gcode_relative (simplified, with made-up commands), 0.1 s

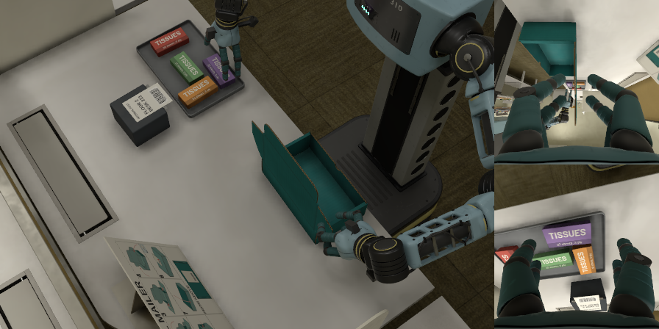R 365 -316 850, 14 -3 -99, 19 98 0, 112, tips 18 -66 131, 19 66 131, -19 66 131, -19 -66 131. L 473 298 966, -5 -70 -71, 100 -6 -1, 30, tips 19 23 131, 19 -23 131, -19 -24 131, -19 23 131. Base. Camera 948 687 2316, -27 -41 -87, -82 57 -2

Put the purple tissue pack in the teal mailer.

T1 G91 G1 X-0.2 Y0.4 Z-0.1
T2 G91 G1 X-0.8 Y0.5 Z0.3 A0.0 B0.0 C0.0 S29.8
